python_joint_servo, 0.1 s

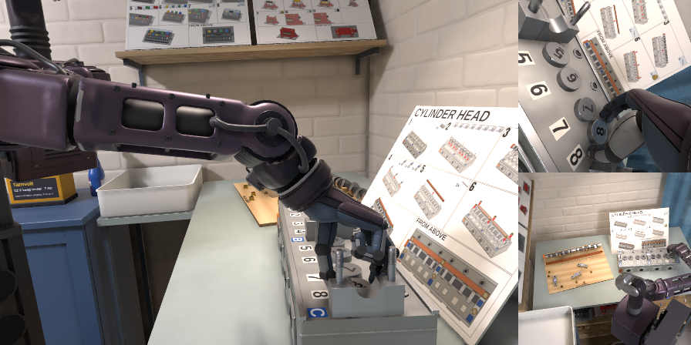R joints 91 133 -102 99 70 -43 5, 135 -656 84, -14 -20 -97, 82 -57 -1, 43, tips 12 11 104, 19 66 105, 5 67 105, -8 36 49, -19 34 44. Torso joints 632. Base. Camera -203 -811 294, 74 64 -21, 65 -76 -5
arm.servo_j([1.594, 2.326, -1.784, 1.723, 1.221, -0.747, 0.079])
arm.gripper.move(0.043)
arm.move_thumb(0.012, 0.011, 0.104)
arm.move_index(0.019, 0.066, 0.105)
arm.move_middle(0.005, 0.067, 0.105)
arm.move_ring(-0.008, 0.036, 0.049)
arm.move_little(-0.019, 0.034, 0.044)
torso.move(0.632)
base.move(0.000, 0.000, 0.000)

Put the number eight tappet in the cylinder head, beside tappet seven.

arm.servo_j([1.594, 2.325, -1.785, 1.722, 1.221, -0.747, 0.079])
arm.gripper.move(0.046)
arm.move_index(0.020, 0.072, 0.105)
arm.move_middle(0.005, 0.069, 0.105)
arm.move_ring(-0.008, 0.034, 0.054)
arm.move_little(-0.018, 0.033, 0.049)
